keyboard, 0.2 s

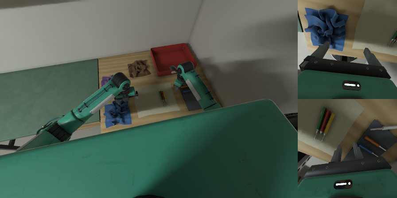R 214 732 473, 1 100 0, 58 -1 81, 35. L -136 682 340, 0 100 -1, 98 0 21, 110. Base. Head -12 62. Camera 832, 0 89 46, 100 0 0

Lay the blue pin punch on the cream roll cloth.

R> d21 f1 w4 q8
